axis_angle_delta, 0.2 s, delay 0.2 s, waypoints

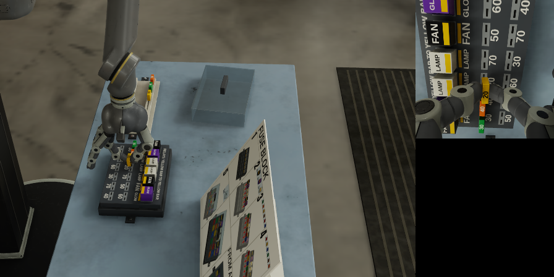R 415 -358 934, 0 0 -100, -100 9 0, 2, tips 0 -13 175, 30 95 176, 0 12 177, -30 94 176. Camera 574 -1607 2027, 3 77 -64, 100 -4 0

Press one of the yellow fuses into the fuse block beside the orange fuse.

position: 0.0 0.2 -0.3; rotation: 0.50 -0.78 0.38 0.2; gripper: 0.0; thumb: 0.0 2.1 -1.0; index: 0.0 0.0 0.0; middle: 0.0 -3.3 -1.8; ring: 0.0 0.0 0.0
